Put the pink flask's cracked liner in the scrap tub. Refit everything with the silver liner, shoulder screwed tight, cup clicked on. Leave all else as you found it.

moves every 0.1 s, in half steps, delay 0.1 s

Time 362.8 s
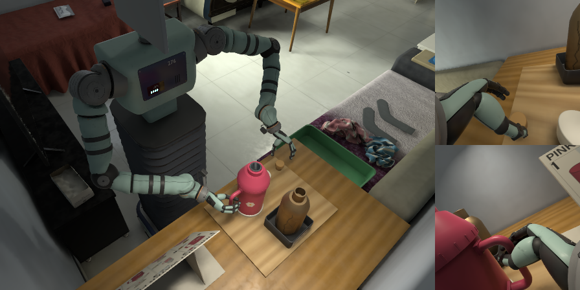C548 R523750399593526527528500404005t512530604i518548605m503548605e406720406 L575760463494590456401501514066t513500604i518421606m503421606e557683548

L496512501
Le504498495
hold
hold
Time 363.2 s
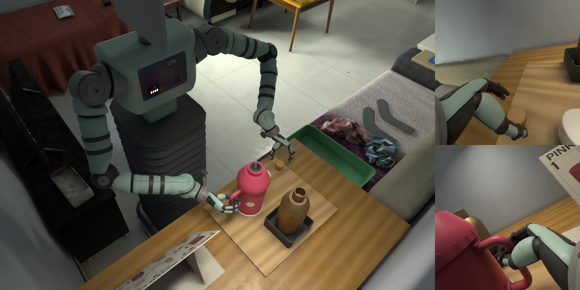C548 R523750399593526527528500404005t512530604i518548605m503548605e406720406 L575763463496589455400500510066t513500604i518421606m503421606e557685548

L498512497t500496500i500502499m500503499
L495528493i500504499m500504499
L495534496t500495500i500502500m500501499
L497530499t501485500i499508501m500505500
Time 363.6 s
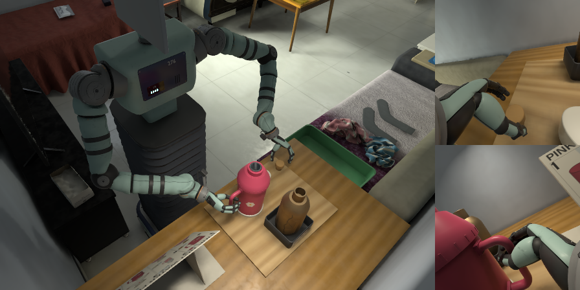C548 R523750399593526527528500404005t512530604i518548605m503548605e406720406 L575768462496589455400500510060t513497604i518425605m503424605e555689546

L497514499t500499500i500501500m500501500
L497502499500500500500t500503500
Li500497500
hold
